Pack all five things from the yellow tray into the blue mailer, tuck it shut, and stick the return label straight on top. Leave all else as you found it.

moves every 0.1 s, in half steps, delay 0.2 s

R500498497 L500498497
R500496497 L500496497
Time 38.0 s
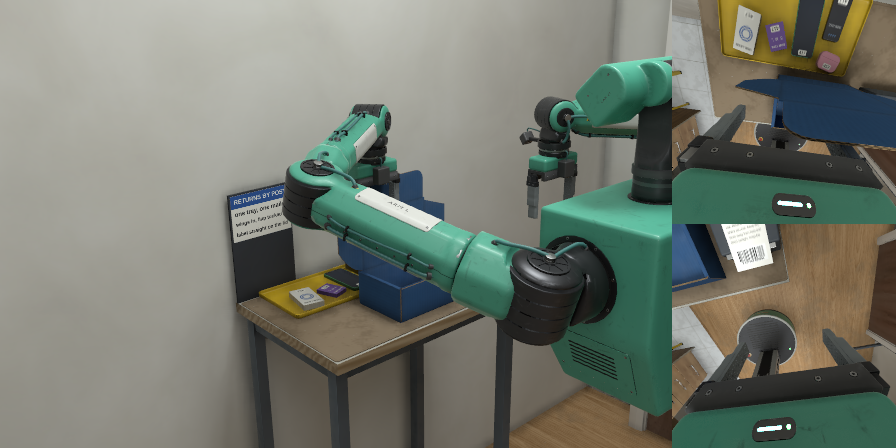C519 R615627624500600500581500558110e706585639 L515626618500600499581501559110e488584530

R500492497e497494502 L500492497e502496503
R500484497e497486502 L500484497e501488502
R500476497e497478502 L499476496e500480503
R500470497e497472502 L499470496e502474503
R499464496e496466501 L500466497e502468503
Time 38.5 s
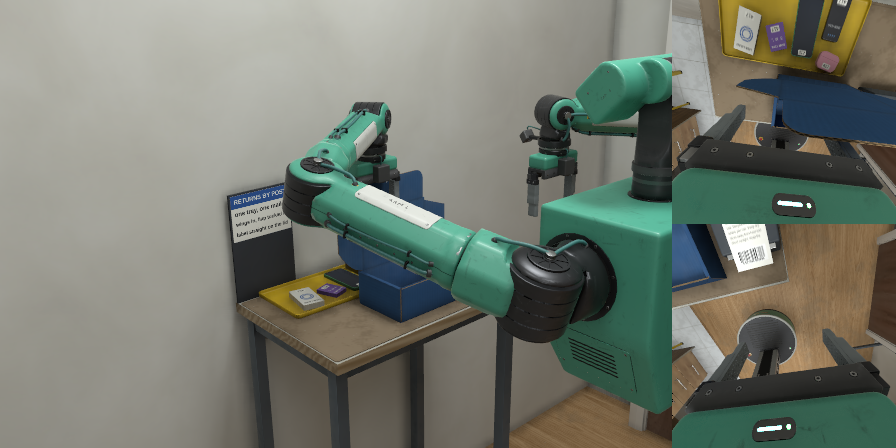C519 R615625624500600500581500558110e706584639 L515625618500600499581501559110e488582530

R499458496e496462501 L500458497e503464505
R499452498e496460501 L500450497e503462505
R499452498e496460501 L500450497e503462505
R500458497e497462502 L500458497e502464503
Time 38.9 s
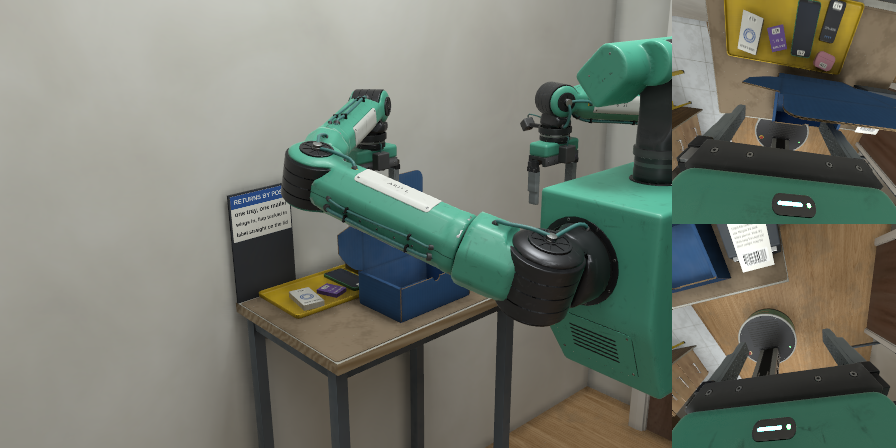C519 R615618624500600500581500558110e706576639 L515617617500600499581501559110e488575530

R500458497e497462502 L499460498e501462504
R500456497e497460502 L499456498e502460503
R500458497e497460502 L500458497e502460503
R499456496e497458502 L501458494e501462502
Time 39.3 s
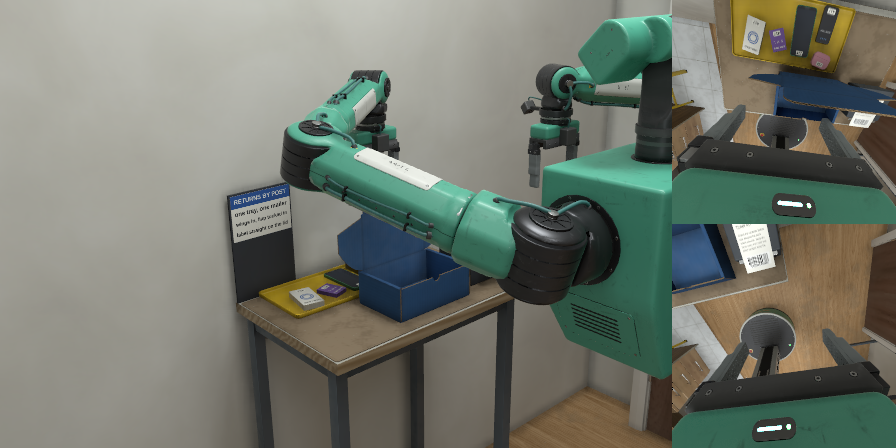C519 R615608624500600500581500558110e706568639 L515608618500600499581501559110e488566530

R499458496e497458502 L499458496e500462503
R500454497e497456502 L500454497e502458503
R500452497e497456502 L500452497e502456503
R500452497e496456501 L500452497e502458503
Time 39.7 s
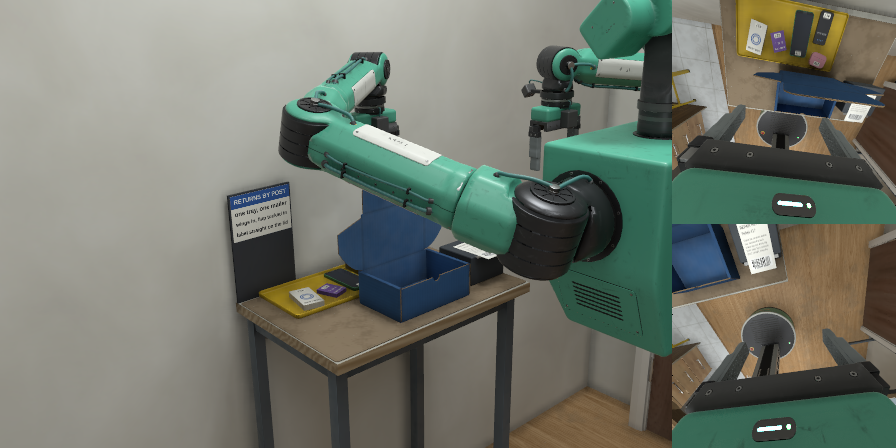C519 R615599624500600500581500558110e706558639 L515598617500600499581501559110e488557530

R499456496e496458501 L500456497e502462503
R498462497e497464502 L500462497e501466504
R499460498e497462502 L499460496e501462504
R500458497e497460502 L499458496e502460503
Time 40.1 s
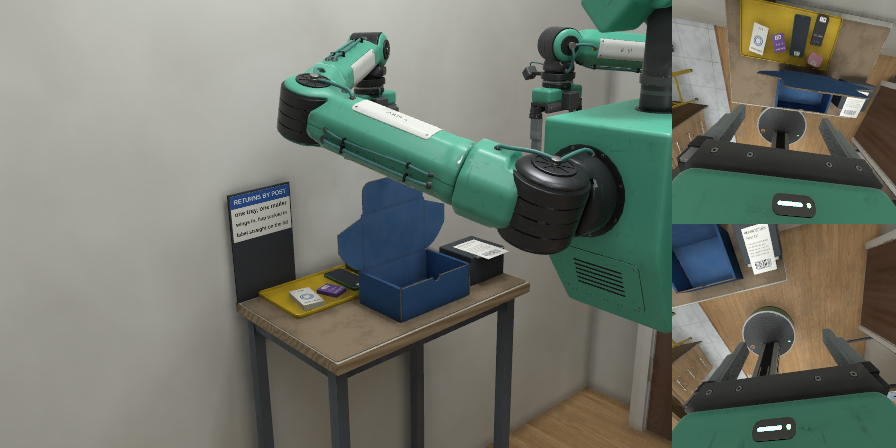C519 R615589624500600500581500558110e706549639 L515589618500600499581501559110e488548530

R500458497e497460502 L500458497e502462503
R500454497e497458502 L500454497e503460505
R500456497e497458502 L500456497e502460503
R499454496e497458502 L499456496e502460503
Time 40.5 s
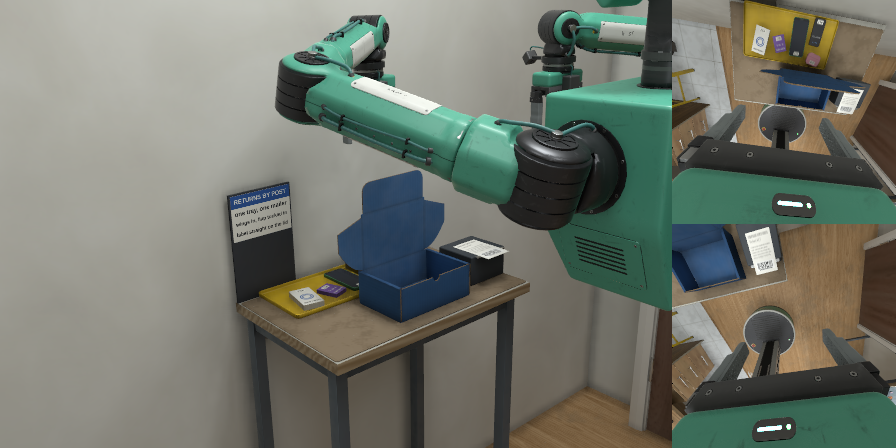C519 R615580624500600500581500558110e706540639 L515580618500600499581501559110e488539530

R499456496e497460502 L499458496e502462503
R500458497e497462502 L500458497e502464503
R500462497e497462502 L500460497e501464504
R500458497e497458502 L500458497e501460504
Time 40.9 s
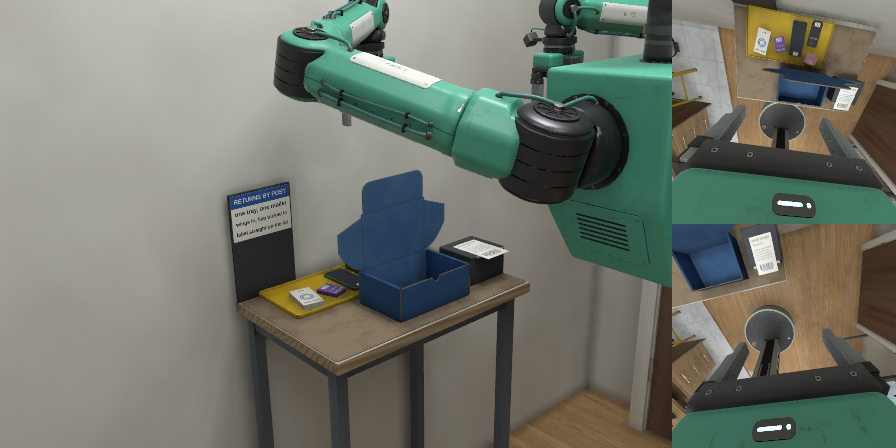C519 R615571624500600500581500558110e706531639 L515571618500600499581501559110e488530530

R499452496e496454501 L499452496e502456503
R499454496e496458501 L499456496e502460503
R499458496e497462502 L499458496e502462503
R500460497e497462502 L500460497e502464506
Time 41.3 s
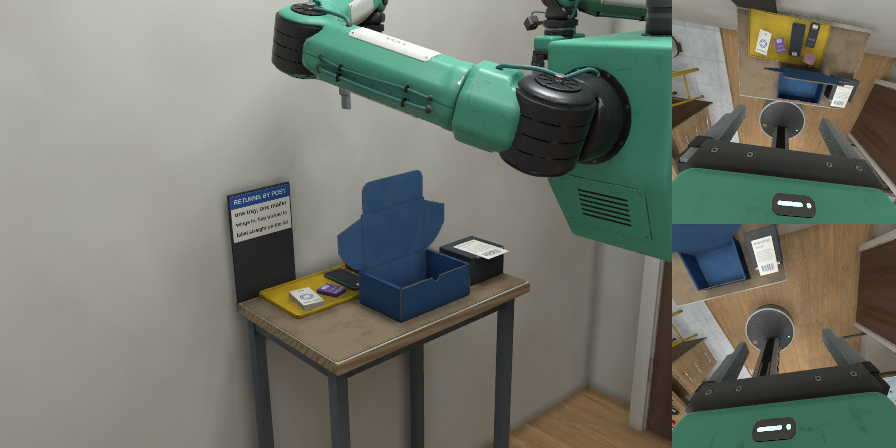C519 R615562624500600500581500558110e706522639 L515562618500600499581501559110e488520530

R500456497e497458502 L500456497e502460506
R500456497e497458502 L500456497e502458503
R499454496e496458501 L499454496e502458503
R499460496e496462501 L499460496e502464503
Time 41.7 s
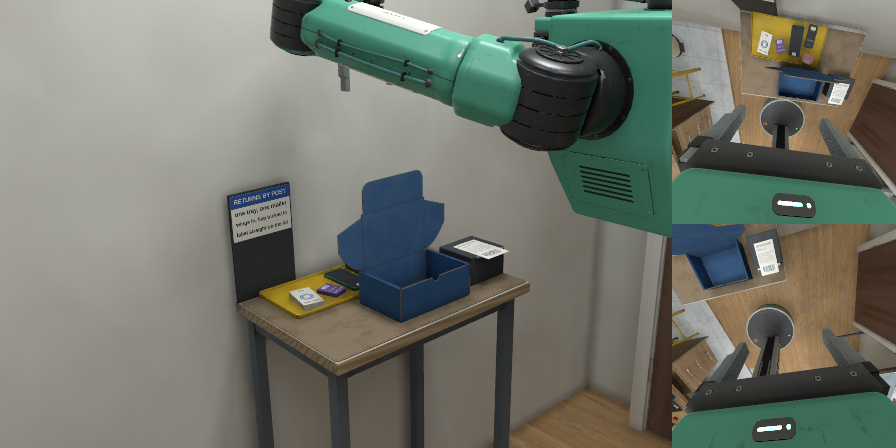C519 R615553624500600500581500558110e706513639 L515553618500600499581501559110e488511530

R499464496e497464502 L499462496e501468504
R500460497e497462502 L500460497e502464506
R500458497e497460502 L500458497e502462506
R500462497e497460502 L500462497e501462504
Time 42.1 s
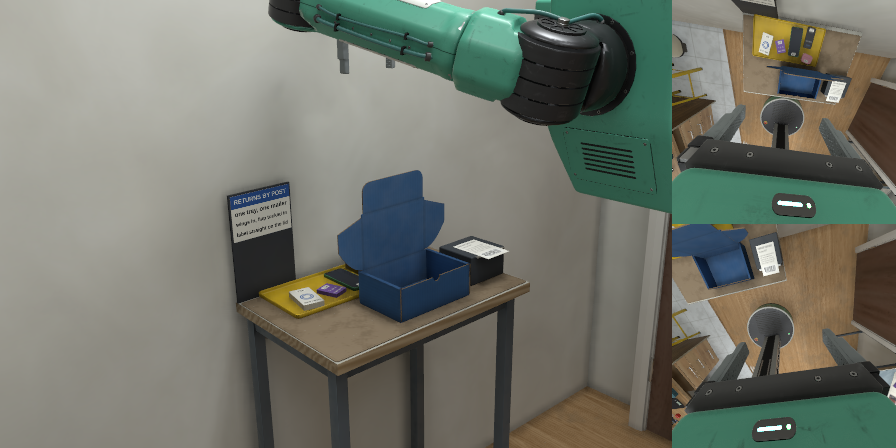C519 R615545624500600500581500558110e706504639 L515544618500600499581501559110e488503529

R501470494e497464502 L501470494e500466503
R499476496e497474502 L501478494e501476504
R500482497e496486501 L499484496e502488506
L499490498
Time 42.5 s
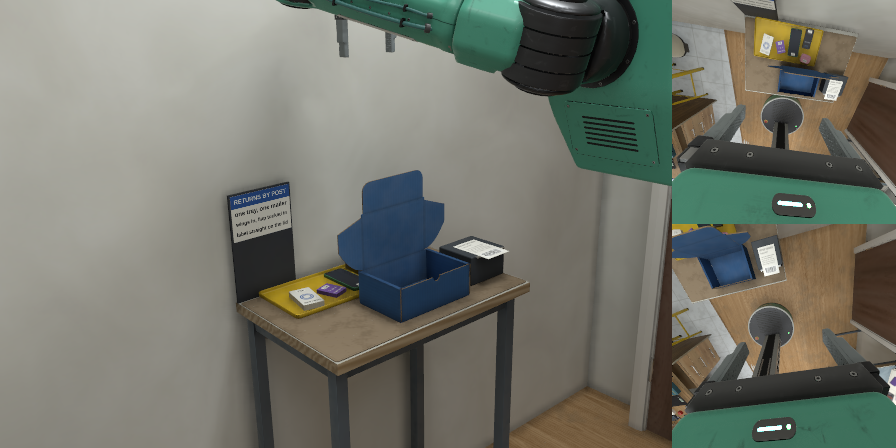C519 R615537624500600500581500558110e706495639 L515536618500600499581501559110e488494529

hold
R499496496
hold
hold
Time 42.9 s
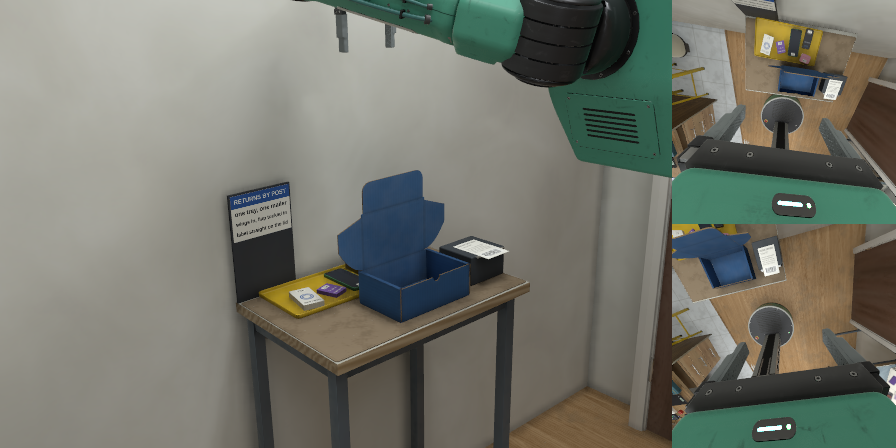C519 R615535624500600500581500558110e706494639 L515535618500600499581501559110e488492530

R498498494500500500460 L500498493500500500460
R495502486494502502460 L497502492500502500500
R488508472485506506460 L493510493503504500500
R474514450469514512460 L488522489503508500500
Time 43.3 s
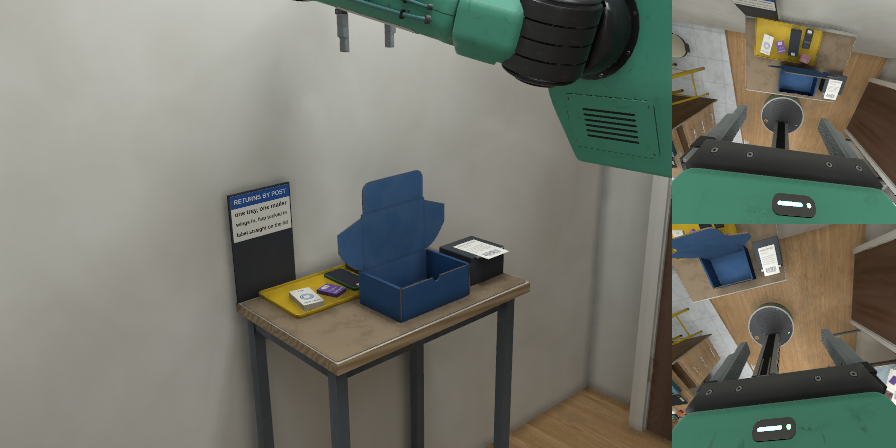C519 R615535624500600500581500558095e706493639 L515534618500600499581501559096e488492529

R464518428455520517463 L483534483500514500500
R454510410441530520500e502534506 L477546477502518499500
R446500401428540519500e506538505 L474556474503520500500
R440484408423546515500e506542505 L472560471503522500500
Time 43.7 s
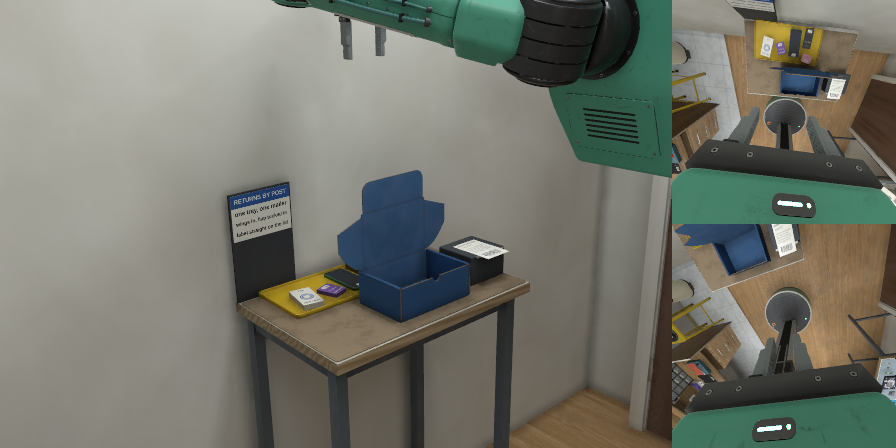C519 R610538614491597479586518548018e706498641 L512539616499600499585501553070e485495527

R439472423422548511500e508542504 L475560468502524499500
R438462443420552505500 L479560466502524499500
R439456462422554501500 L479560463503524500500
R441456485423556495500 L481560462503524500500e481528467
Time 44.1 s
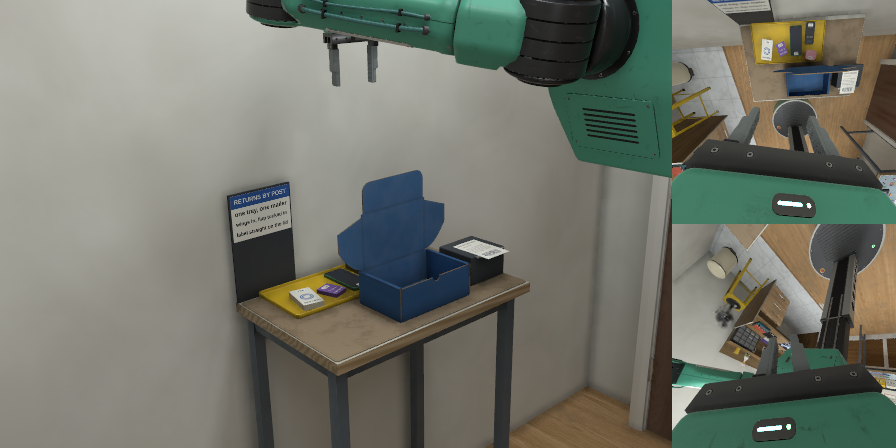C519 R597536596467572439590543501018e708506641 L507553610500600501592499538070e480503520

R442460504423556491500 L484560460502524499500
R443468523425556487500 L487558458502524499500
R445478541427556483500 L489560456503524500500
R450490554427556480500e510524498 L490556458503524500500
